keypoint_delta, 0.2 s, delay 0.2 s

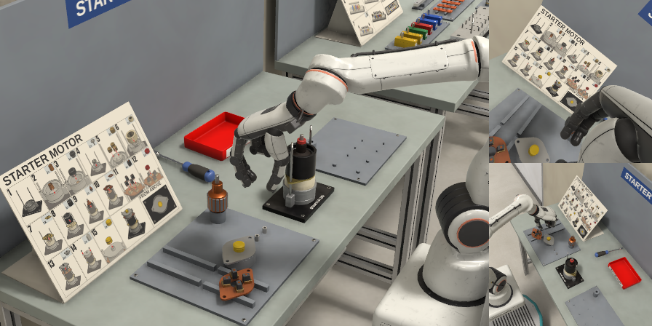R 33 886 1408, -1 100 -1, -86 0 51, 33, tips 22 38 176, 34 91 178, 9 92 177, -14 57 92, -30 56 83. Base. Camera 1109, 0 51 86, 100 0 0

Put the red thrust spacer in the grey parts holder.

R541497588497499504505499500t500504500i500500500m500500500r499500501l500500501 B500500500
